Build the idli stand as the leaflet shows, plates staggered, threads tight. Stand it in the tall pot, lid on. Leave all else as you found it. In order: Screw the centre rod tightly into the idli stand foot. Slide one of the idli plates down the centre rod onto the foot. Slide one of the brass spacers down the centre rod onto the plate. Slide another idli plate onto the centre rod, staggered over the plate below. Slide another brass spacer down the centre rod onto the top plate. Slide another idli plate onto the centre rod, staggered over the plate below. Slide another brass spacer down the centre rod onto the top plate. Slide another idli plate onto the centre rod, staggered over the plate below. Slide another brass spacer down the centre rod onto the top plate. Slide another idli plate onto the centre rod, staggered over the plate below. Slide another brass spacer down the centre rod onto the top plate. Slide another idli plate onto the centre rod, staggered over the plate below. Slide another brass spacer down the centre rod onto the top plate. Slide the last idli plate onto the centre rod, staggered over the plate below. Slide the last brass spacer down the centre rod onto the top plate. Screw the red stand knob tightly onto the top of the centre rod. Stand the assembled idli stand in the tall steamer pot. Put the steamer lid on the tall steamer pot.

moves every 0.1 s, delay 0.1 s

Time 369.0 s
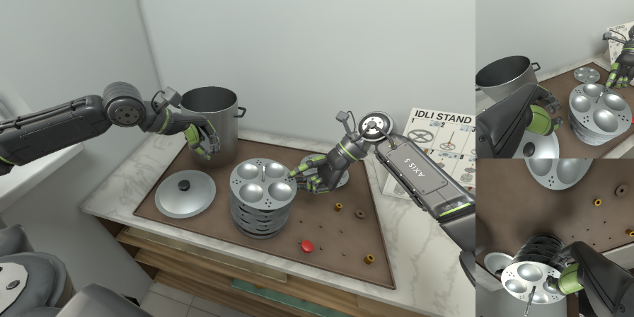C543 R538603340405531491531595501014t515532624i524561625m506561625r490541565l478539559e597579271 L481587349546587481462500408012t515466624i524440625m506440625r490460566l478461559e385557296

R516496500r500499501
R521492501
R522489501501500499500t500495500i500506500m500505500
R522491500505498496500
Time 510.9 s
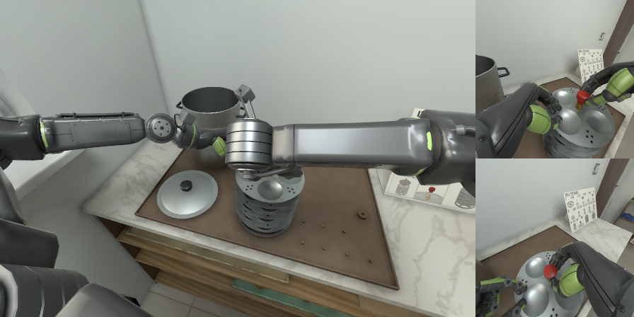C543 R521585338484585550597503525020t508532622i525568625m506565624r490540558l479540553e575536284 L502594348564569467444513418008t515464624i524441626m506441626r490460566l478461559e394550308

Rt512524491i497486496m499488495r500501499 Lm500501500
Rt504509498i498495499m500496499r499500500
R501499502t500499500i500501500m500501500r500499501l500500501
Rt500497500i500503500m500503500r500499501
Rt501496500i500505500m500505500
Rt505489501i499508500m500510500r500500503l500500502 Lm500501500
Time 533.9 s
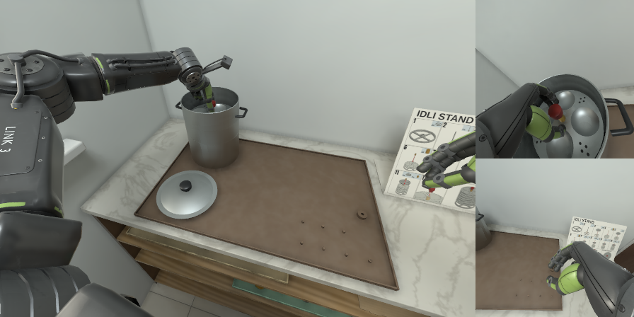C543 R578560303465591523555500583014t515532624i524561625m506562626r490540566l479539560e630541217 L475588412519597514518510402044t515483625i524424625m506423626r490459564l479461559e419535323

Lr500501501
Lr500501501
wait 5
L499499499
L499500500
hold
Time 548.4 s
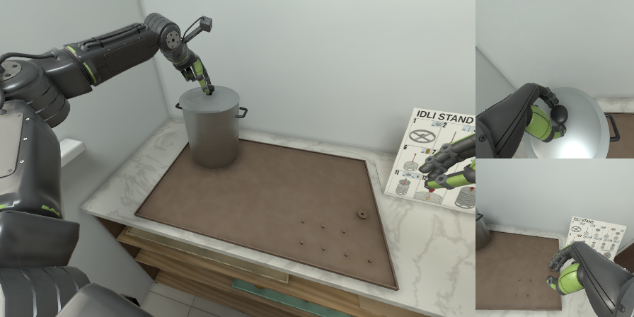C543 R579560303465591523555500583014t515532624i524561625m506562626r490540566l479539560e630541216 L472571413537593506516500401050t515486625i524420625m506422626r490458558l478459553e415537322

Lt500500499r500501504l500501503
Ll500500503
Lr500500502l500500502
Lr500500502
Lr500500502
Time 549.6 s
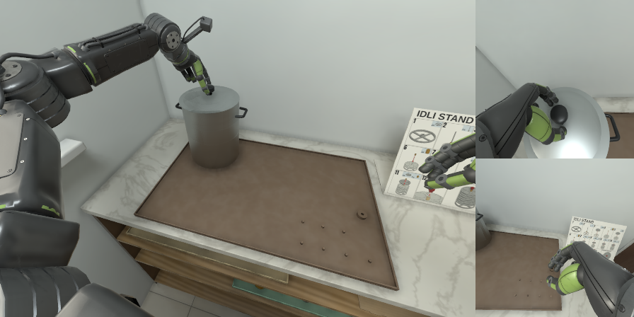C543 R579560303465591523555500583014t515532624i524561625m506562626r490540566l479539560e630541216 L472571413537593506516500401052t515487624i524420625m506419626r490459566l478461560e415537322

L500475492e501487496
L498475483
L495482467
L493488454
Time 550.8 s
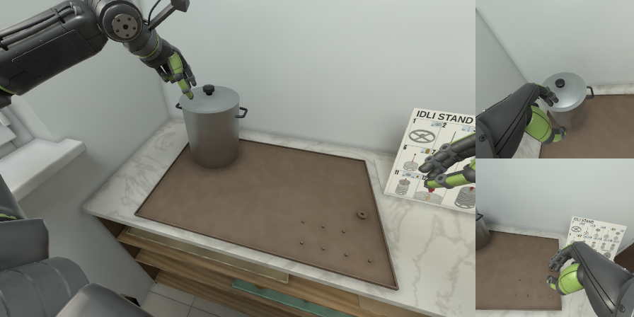C543 R579560303465591523555500583014t515532624i524561625m506562626r490540566l479539560e630542217 L467556377537593507516500401052t515487624i524420625m506419626r490459566l479461560e394536306

L500499499
hold
Rt500494500i500506500m500506500 Lt500506501i500494500m500495500
Rt500482500i500518500m500518500 Lt500507501i500493500m500493500
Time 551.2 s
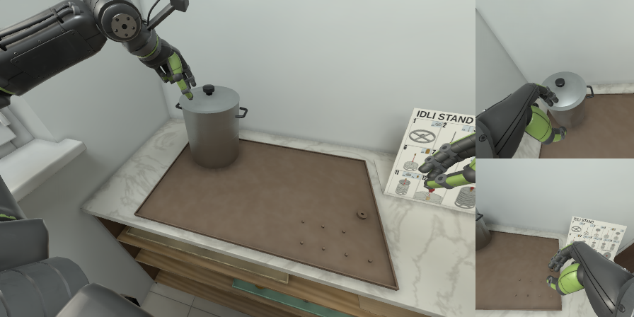C543 R579560303465591523555500583015t515532624i524561625m506562626r490540566l479539560e630542216 L467556376537593506516500401053t515487624i524419625m506419626r490459566l479461560e394536305

Rt500475500i500523500m500522500 Lt500505500
Ri500519500m500518500
hold
hold
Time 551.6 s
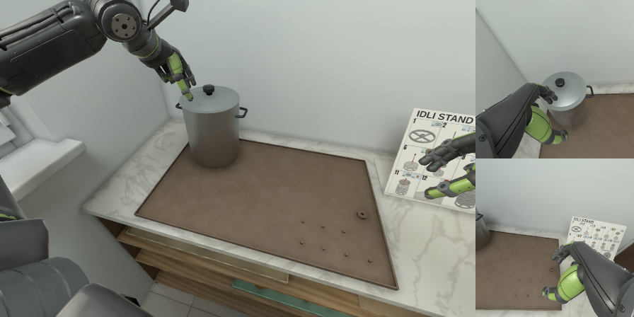C543 R579560303465591523555500583062t515508624i524586626m506585626r490540566l479539560e630542216 L467556376537593506516500401066t515493624i524413625m506412626r490459566l479461560e394536306

hold
hold
hold
hold
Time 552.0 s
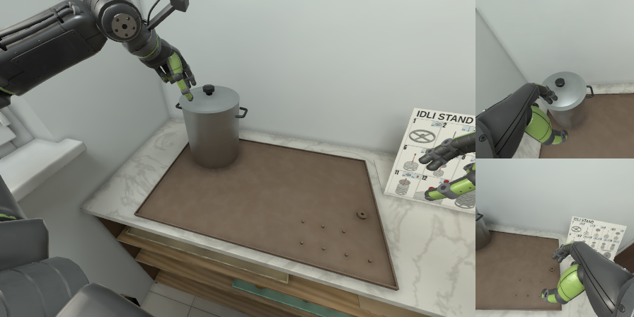C543 R579560303465591523555500583066t515506624i524587626m506587626r490540566l479539560e630542216 L467556376537593506516500401066t515493624i524413625m506412626r490459566l479461560e394536306

hold
hold
hold
hold
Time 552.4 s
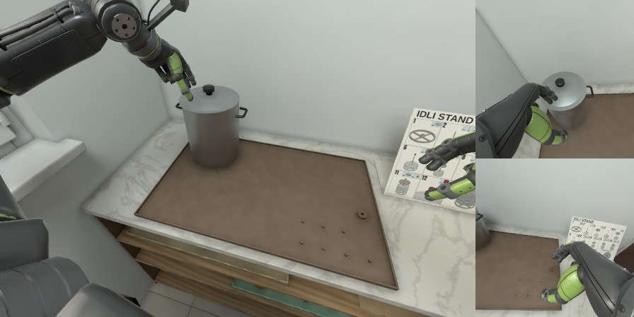C543 R579560303465591523555500583066t515506624i524587626m506587626r490540566l479539560e630542216 L467556376537593506516500401066t515493624i524413625m506412626r490459566l479461560e394536306

done
